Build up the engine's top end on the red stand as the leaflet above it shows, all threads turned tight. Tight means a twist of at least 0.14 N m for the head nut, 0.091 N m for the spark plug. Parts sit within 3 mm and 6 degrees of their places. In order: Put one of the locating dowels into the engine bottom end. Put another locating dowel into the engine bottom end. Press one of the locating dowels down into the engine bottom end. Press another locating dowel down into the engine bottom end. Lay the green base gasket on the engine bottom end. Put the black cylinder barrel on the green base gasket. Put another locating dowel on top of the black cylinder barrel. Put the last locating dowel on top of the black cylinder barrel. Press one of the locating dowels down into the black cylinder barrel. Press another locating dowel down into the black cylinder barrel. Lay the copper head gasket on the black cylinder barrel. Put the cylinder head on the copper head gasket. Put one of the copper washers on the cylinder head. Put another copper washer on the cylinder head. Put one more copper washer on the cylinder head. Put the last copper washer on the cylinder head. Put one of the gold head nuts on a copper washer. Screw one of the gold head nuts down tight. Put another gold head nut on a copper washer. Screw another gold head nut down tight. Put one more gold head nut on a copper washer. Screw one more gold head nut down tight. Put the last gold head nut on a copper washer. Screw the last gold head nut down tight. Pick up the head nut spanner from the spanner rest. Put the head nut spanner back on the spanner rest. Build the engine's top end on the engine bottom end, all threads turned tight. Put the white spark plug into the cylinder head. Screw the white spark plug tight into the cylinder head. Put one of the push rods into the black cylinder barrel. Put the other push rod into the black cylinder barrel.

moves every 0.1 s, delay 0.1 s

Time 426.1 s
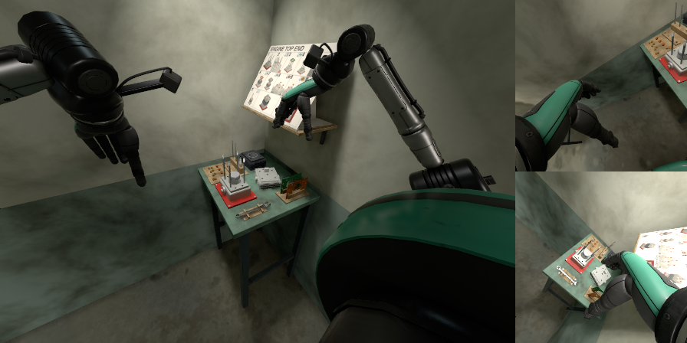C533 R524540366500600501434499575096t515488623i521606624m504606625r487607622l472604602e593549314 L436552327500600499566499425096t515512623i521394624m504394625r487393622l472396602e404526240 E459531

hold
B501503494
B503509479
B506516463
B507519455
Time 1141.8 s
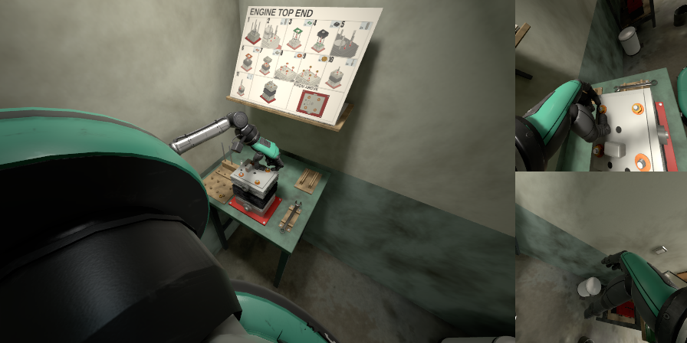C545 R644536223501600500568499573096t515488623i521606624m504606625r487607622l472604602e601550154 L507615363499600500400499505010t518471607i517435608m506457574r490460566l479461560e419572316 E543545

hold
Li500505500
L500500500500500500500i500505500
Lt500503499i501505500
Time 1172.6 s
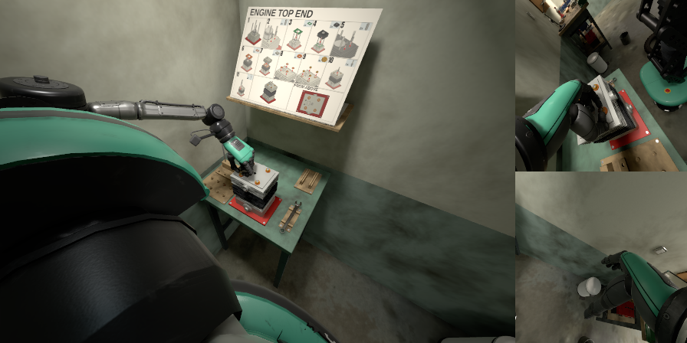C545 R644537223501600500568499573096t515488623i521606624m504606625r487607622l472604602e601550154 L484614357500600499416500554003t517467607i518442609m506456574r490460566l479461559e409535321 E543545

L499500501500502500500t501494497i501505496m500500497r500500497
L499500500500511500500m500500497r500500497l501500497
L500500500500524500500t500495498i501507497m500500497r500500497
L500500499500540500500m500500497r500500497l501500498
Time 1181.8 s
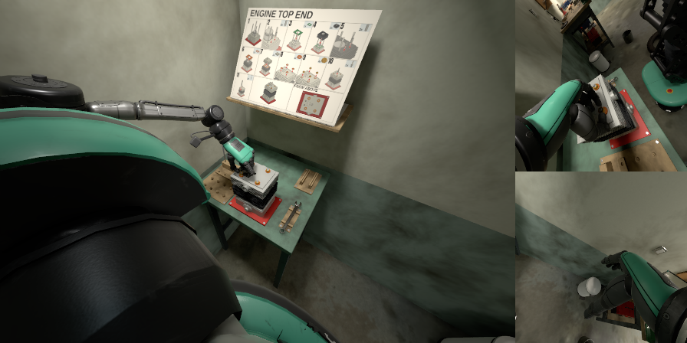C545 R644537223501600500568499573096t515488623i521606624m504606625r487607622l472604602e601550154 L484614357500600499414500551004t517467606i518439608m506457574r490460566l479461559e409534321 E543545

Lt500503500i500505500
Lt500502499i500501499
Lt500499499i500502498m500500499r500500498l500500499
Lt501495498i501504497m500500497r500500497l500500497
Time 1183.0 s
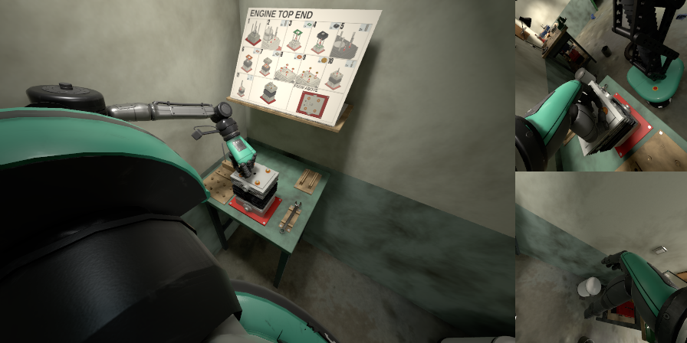C545 R644537223501600500568499573096t515488623i521606624m504606625r487607622l472604602e601550154 L484614357500600500440501580002t518466606i518442608m507457566r490460559l479460553e413539325 E543545

L500501500500546500500m500499498l500499499
L500501500500546501500m500499498r499499499l500499499
L500501500500541501500
L500501500500533500500
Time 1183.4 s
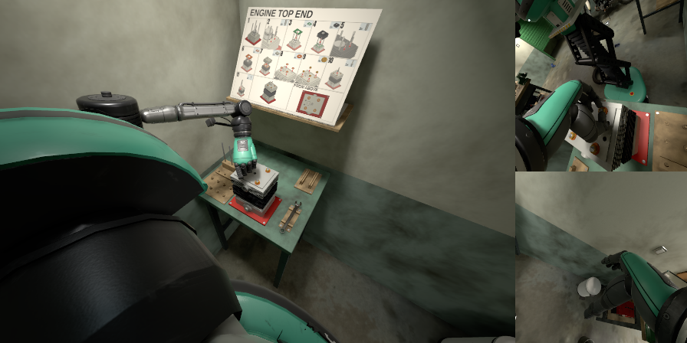C545 R644537223501600500568499573096t515488623i521606624m504606625r487607622l472604602e601550154 L483614357500600499499501600002t518466606i518442608m507456563r490459557l479459552e424545332 E543545

L500501500500521500500r500499499l500499499
L500501500500510500500
hold
hold
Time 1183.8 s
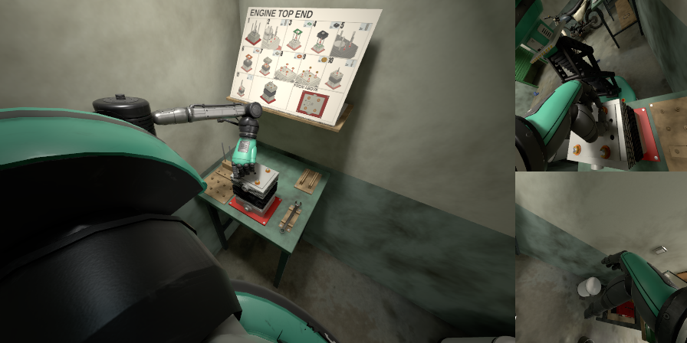C545 R644537223501600500568499573096t515488623i521606624m504606625r487607622l472604602e601550154 L483614357500600499524501597002t518466606i518442608m507456563r490458556l478458551e429547334 E543545

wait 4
Lt500498499i501504498
Lt501500500i500501500
Lt500501500i500499500
Lt500502500i500498500
Lt500503501i500497500
Lt500503500i500497500
Lt500503500i499495500m500500502r500501501l500501501
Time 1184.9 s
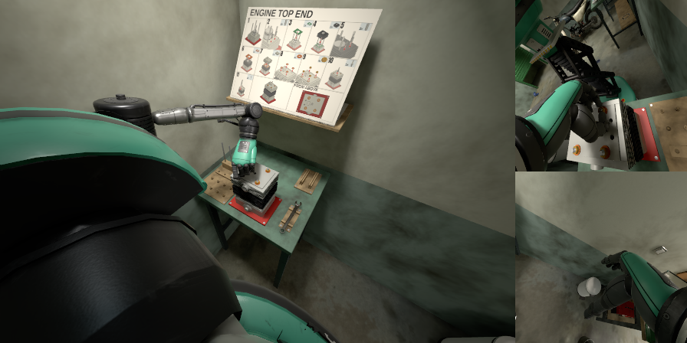C545 R644537223501600500568499573096t515488623i521606624m504606625r487607622l472604602e601550154 L483614357500600499524501597005t518468606i518440608m507456563r490458556l478458551e429547334 E543545

L500499500m500501506r500503503
Lt499501500m500502507r500501506l501502505
Lm500501507r500500505l501501503
L500500500500494500500m500500505r500501504l501501506
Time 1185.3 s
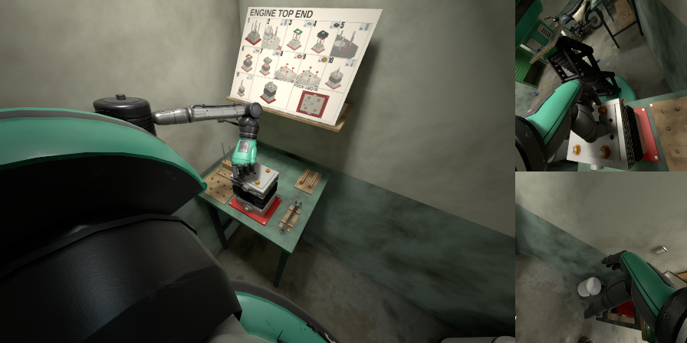C545 R644537223501600500568499573096t515488623i521606624m504606625r487607622l472604602e601550154 L483614357500600499524501597010t518471606i517435608m507457568r490460559l478459553e429547334 E543545

L500500500500485500500r500500502
L500500500500471500500m500499502r500500502l500501504
L499500501500458500500r500500502
L499500501500450500500r500500502
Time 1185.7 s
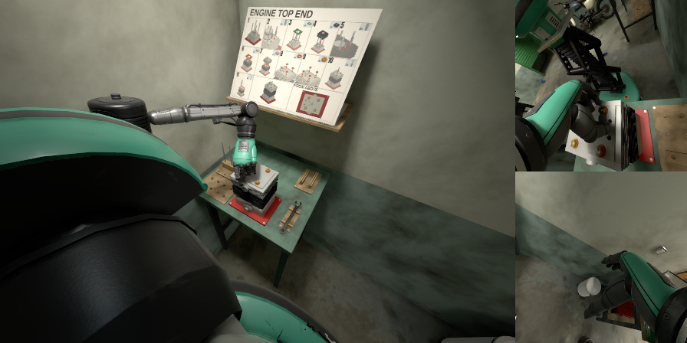C545 R644537223501600500568499573096t515488623i521606624m504606625r487607622l472604602e601550154 L484614357500600499504501600010t517471606i517435608m507457573r490460564l479461559e426546333 E543545

L499499501500448500500
L499499500500447500500
L500499500500447499500
L500500500500447499500e469474474
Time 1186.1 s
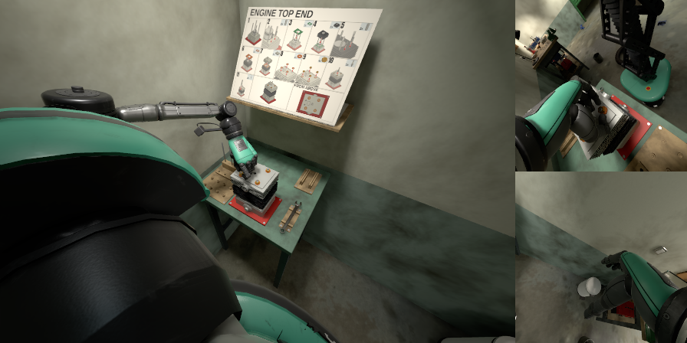C545 R644537223501600500568499573096t515488623i521606624m504606625r487607622l472604602e601550154 L484614357499600500437500578010t517471606i517435608m507456574r490460566l478461560e415539326 E543545

L499500500500447499500
L499499500500452499500
L499499501501462499500
L500501500500476499500t500495501i500505500
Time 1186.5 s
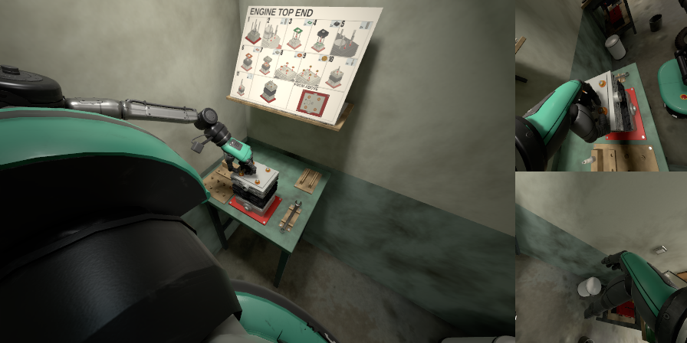C545 R644536223501600500568499573096t515488623i521606624m504606625r487607622l472604602e601549154 L483613358499600500401499517010t517471606i517435608m507456574r490460566l478461560e404529316 E543545

L500501500500489500500
Lt500496500i501505500
L500500500500500500500i501505500
Lt500503500i500505500
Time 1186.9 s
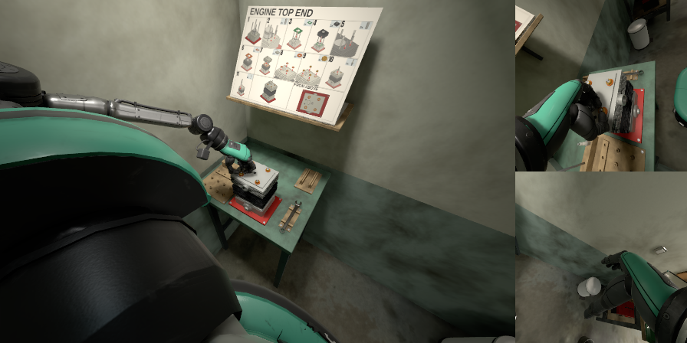C545 R644536223501600500568499573096t515488623i521606624m504606625r487607622l472604602e601549154 L483613357500600500400500494004t517467607i518440608m507456574r490460566l478461560e402525313 E543545

Lt500502499i500501499
Lt500499499i500502498m500500499l500500499
Lt501497498i501503497m500500497r500499498l501499498
Li501503498r500500497l501500497
Lt501497499i501504499m500500497r500500497l501500497
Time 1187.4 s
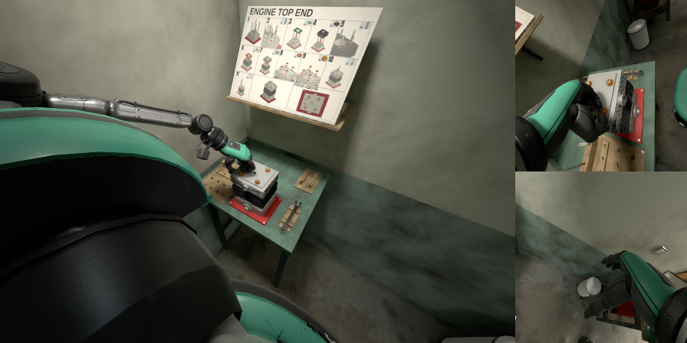C545 R644536223501600500568499573096t515488623i521606624m504606625r487607622l472604602e601549154 L484613357500600500400500495003t517467606i518442607m507456573r490460565l479461559e402525313 E543545

L500501500500506500500t500496499i500505498m500500497r500500497
L500501500500516500500t500496498i500506497m500500497r500500497l500500498
L500501500500529500500t500495498i501507497m500500497r500500497l500500498
L500501500500541501500m500500497r500500497l500499498
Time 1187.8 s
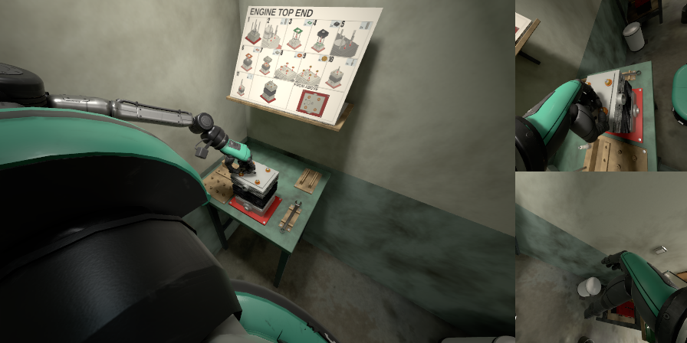C545 R644536223501600500568499573096t515488623i521606624m504606625r487607622l472604602e601549154 L484613357500600500400500504003t518467606i518442608m507456569r490460561l479461556e403527314 E543545

L500501500500550500500m500500497l501499498
L500501500500553500500m500500497r500499498l500499498
L500501500500553500500
L500501500500553500500t501494497m500499498l500499499e533522525
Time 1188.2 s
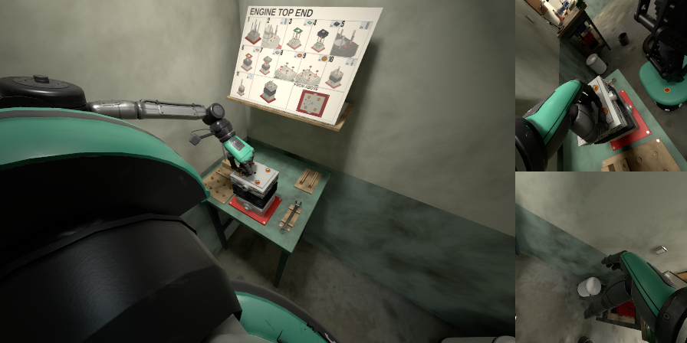C545 R644536223501600500568499573096t515488623i521606624m504606625r487607622l472604602e601549154 L484613357500600500423500563003t517467606i518442608m507456565r490460558l479460553e410536323 E543545

L500501500500554501500r499499499l500499499
L500501500500554501500
L500501500500548501500
L500501500500537501500r500499499
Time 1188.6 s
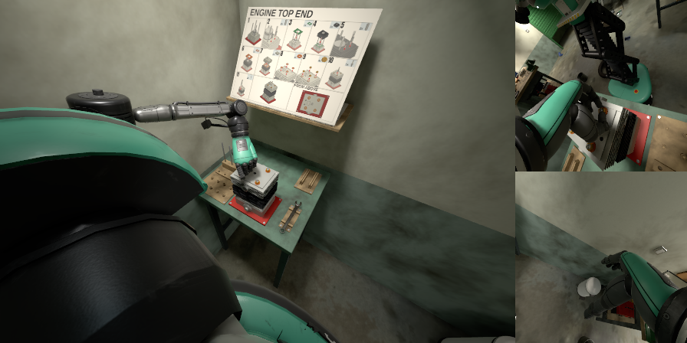C545 R644537223501600500568499573096t515488623i521606624m504606625r487607622l472604602e601550154 L483614357500600499486501599003t517467606i518442608m507455563r490459557l478459552e423544331 E543545

L500501500500524500500
L500501501500512500500
hold
hold
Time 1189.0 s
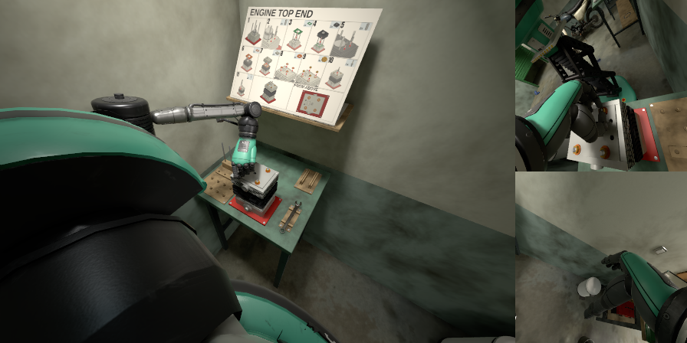C545 R644537223501600500568499573096t515488623i521606624m504606625r487607622l472604602e601550154 L483614357500600499524501597003t517467606i518442608m507455563r490458556l478459551e429547334 E543545

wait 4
Lt500497498i501504498
Lt501500500i500501500
Lt500501500i500499500
Lt500502500i500498500
Lt500503500i500497500
Lt500504500i500497500
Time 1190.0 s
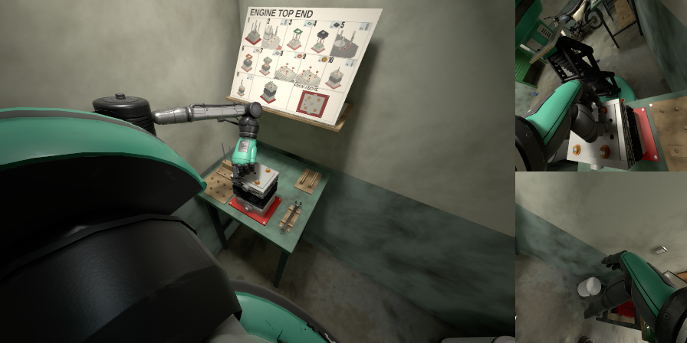C545 R644537223501600500568499573096t515488623i521606624m504606625r487607622l472604602e601550154 L483614357500600499524501597005t518468606i518440608m507455563r490458556l478459551e429547334 E543545

Li499496500
L500500499t500501500m500501502r500501501l500501501
L500500499500495500500m500501505r500503503l500501504
L500500500500486500500m500502507r500501506l500501503
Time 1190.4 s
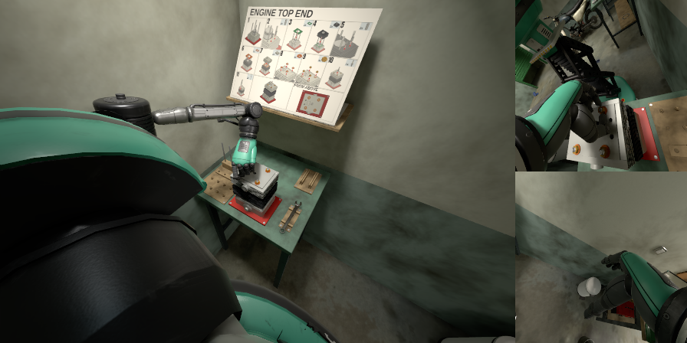C545 R644537223501600500568499573096t515488623i521606624m504606625r487607622l472604602e601550154 L483614357500600499524501597010t518471606i518436608m507456564r490459557l478459552e429547334 E543545

L500499501500475500500m500501507r500500505l501501506
L500499501500464500500m499500505r500501503l501501504
L499500500500456500500m499499503r500500502l501501503
L499500500500454500500r500500502
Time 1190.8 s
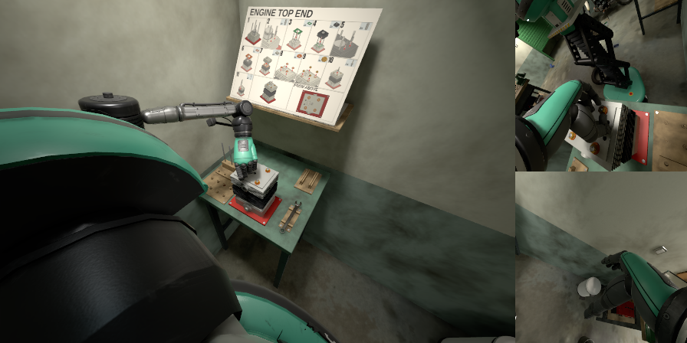C545 R644537223501600500568499573096t515488623i521606624m504606625r487607622l472604602e601550154 L484614357499600499484501599010t518471606i517435608m506457572r490460563l479461558e425545332 E543545

L499499500500454499500m500500501r500500502l500500501
L500499500500454499500m500500501r500500502l500500501
L500499500500458499500
L500500500500467499500
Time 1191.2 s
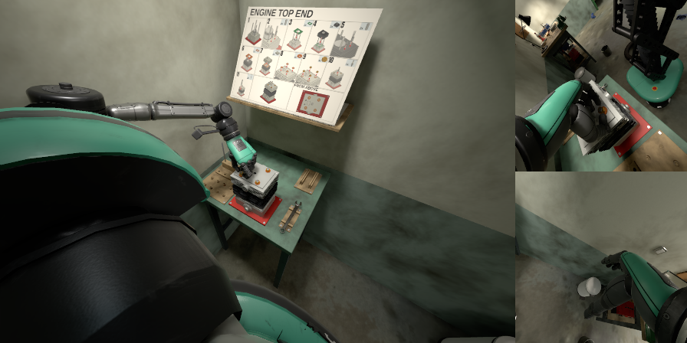C545 R644537223501600500568499573096t515488623i521606624m504606625r487607622l472604602e601550154 L484614357499600499428500569010t518471606i517435608m506457574r490460565l479461559e414539325 E543545

L500500500500479499500t500495500i501505500
L500500500500490500500
Li501505500
Lt500498500i500505500
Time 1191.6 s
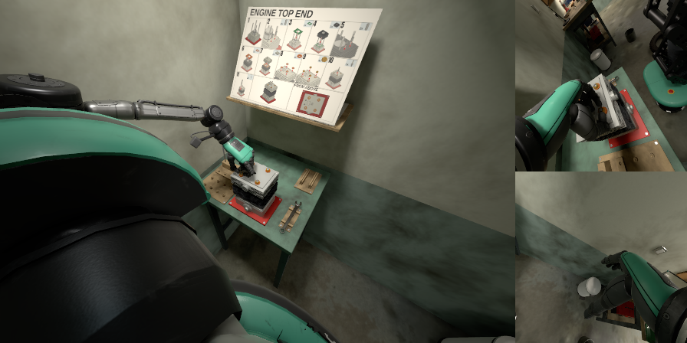C545 R644537223501600500568499573096t515488623i521606624m504606625r487607622l472604602e601550154 L484614357499600499412500548004t518467606i518439608m506457574r490460565l479461559e408533321 E543545

Lt500503500i500505500
Lt500502500i500501499
Lt500499499i501502498m500500499l500500499
Lt500495498i501505497m500500497r500500497l501500497
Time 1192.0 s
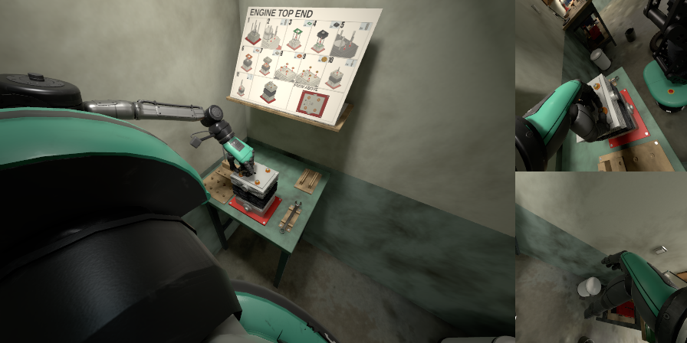C545 R644537223501600500568499573096t515488623i521606624m504606625r487607622l472604602e601550154 L484614357499600499412500548004t518468606i518442608m506457574r490460565l479461559e408533321 E543545

Li501506497
Lm500500497r500500497l501499497
L499500500500505500500t500495498i501507497m500500497r500500497l501499498
L499500500500514500500m500500497l500500498
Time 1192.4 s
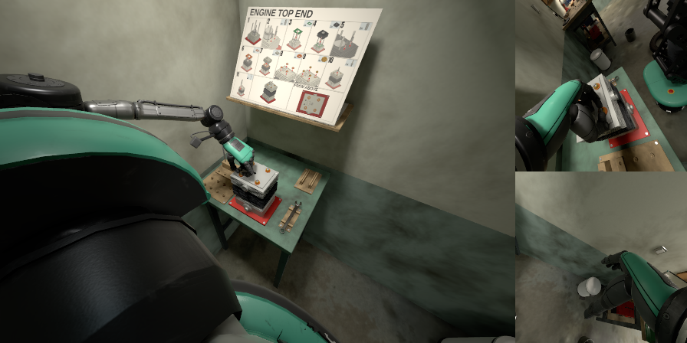C545 R644537223501600500568499573096t515488623i521606624m504606625r487607622l472604602e601550154 L484614357499600499413500549002t518466606i519442608m506456570r490460562l479460556e408533321 E543545

L500500500500525500500m500500497r500500497l500500498
L500500500500536500500m500500497l500500498
L500500500500544500500m500500497r500499497l500499498
L500500500500546500500e529517520
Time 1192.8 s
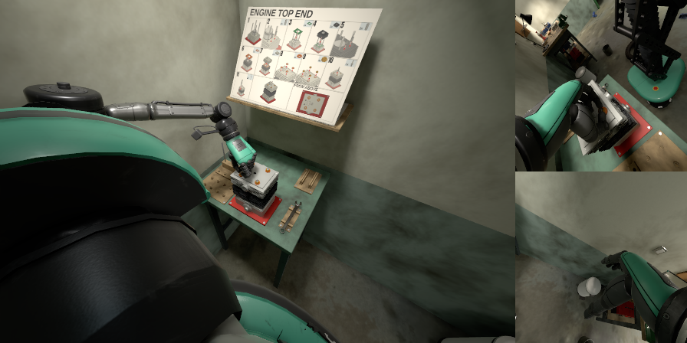C545 R644537223501600500568499573096t515488623i521606624m504606625r487607622l472604602e601550154 L484614357500600500438500579002t518466606i518442608m506456566r490460559l479460553e413538325 E543545

L500500500500546500500m500499498l500499498
L500500500500546500500m500499498r499499499
L500501500500542500500
L500501500500533500500
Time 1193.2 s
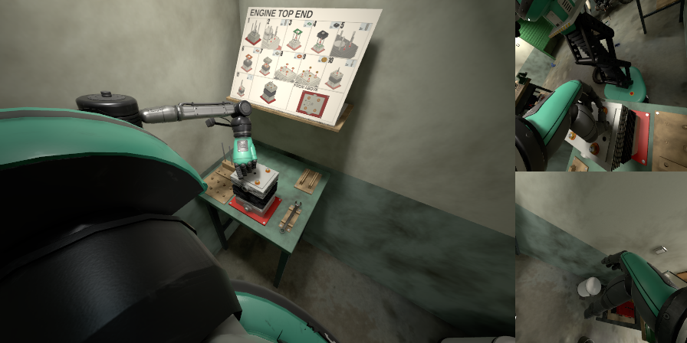C545 R644537223501600500568499573096t515488623i521606624m504606625r487607622l472604602e601550154 L483614357500600499499501600002t518466606i518442609m506455563r490459557l478459551e424545332 E543545

L500500500500521501500r500498499l500499500
hold
L500501500500502500500
hold
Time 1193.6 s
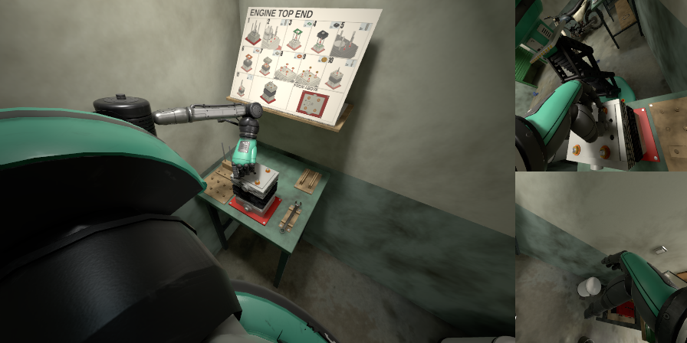C545 R644537223501600500568499573096t515488623i521606624m504606625r487607622l472604602e601550154 L483614357499600499524501597002t518466606i518442609m506455563r490457556l478458551e429547334 E543545

L500500501500500500500
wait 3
Lt500498499i501504498
Lt501500500i500501500
Lt500501500i500499500
Lt500502500i500498500
Lt500503501i500498500
